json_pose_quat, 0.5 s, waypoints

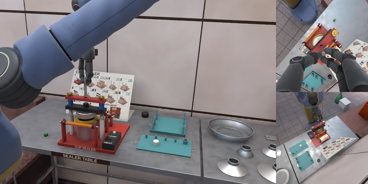R 601 -217 328, 4 6 -100, 77 64 7, 0, tips 0 -11 177, 15 16 179, -15 5 176. Base. Camera -452 -700 659, 93 20 -32, 22 -97 4
{"arm": {"position": [0.601, -0.217, 0.328], "rotation": [0.003, 0.426, 0.904, 0.036], "gripper": 0.000, "thumb": [0.000, -0.011, 0.177], "index": [0.015, 0.016, 0.179], "middle": [-0.015, 0.005, 0.176]}, "base": [0.000, 0.000, 0.000]}

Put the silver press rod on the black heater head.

{"arm": {"position": [0.599, -0.217, 0.321], "rotation": [0.003, 0.425, 0.904, 0.036], "thumb": [0.000, -0.004, 0.174], "index": [0.015, 0.004, 0.174], "middle": [-0.015, 0.004, 0.175]}}
